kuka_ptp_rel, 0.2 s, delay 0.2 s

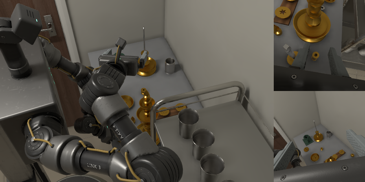R joints 115 47 -50 144 -64 1 -31, 392 -90 1433, 51 79 -35, 85 -53 5, 110. L joints 35 8 -92 117 -40 -110 -53, 354 -16 885, 74 -7 -67, -9 -100 0, 40. Torso joints 829. Base. Camera 178 -844 2112, 20 64 -74, 94 -35 -5

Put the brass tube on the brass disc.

R: PTP_REL {A1 0.08, A2 -0.20, A3 -0.07, A4 -0.03, A5 -0.08, A6 -0.10, A7 0.09}
L: PTP_REL {A1 1.09, A2 -0.62, A3 -2.53, A4 -2.03, A5 -0.53, A6 1.40, A7 3.35}
